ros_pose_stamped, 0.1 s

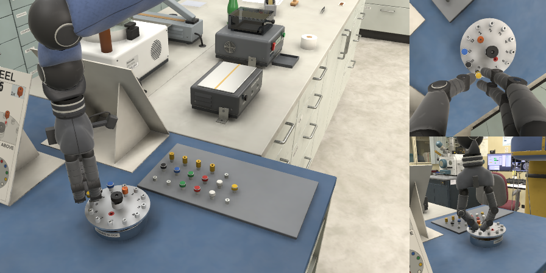R 939 107 86, -6 7 -100, -65 76 10, 4, tips 0 -15 177, 15 15 178, -15 8 177. Base. Camera 490 667 659, 27 -79 -55, -95 -32 0
pose: {position: {x: 0.9388, y: 0.1069, z: 0.0863}, orientation: {x: 0.347, y: -0.937, z: -0.045, w: 0.016}}
gripper: {position: 0.0042}
thumb: {thumb_x: 0.0000, thumb_y: -0.0149, thumb_z: 0.1769}
index: {index_x: 0.0152, index_y: 0.0151, index_z: 0.1784}
middle: {middle_x: -0.0152, middle_y: 0.0085, middle_z: 0.1772}
base: {forward: 0.0000, left: 0.0000, turn_left: 0.000}

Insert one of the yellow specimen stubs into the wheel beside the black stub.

pose: {position: {x: 0.9392, y: 0.1069, z: 0.0819}, orientation: {x: 0.347, y: -0.937, z: -0.045, w: 0.016}}
gripper: {position: 0.0000}
thumb: {thumb_x: 0.0000, thumb_y: -0.0123, thumb_z: 0.1758}
index: {index_x: 0.0152, index_y: 0.0114, index_z: 0.1774}
middle: {middle_x: -0.0152, middle_y: 0.0083, middle_z: 0.1772}
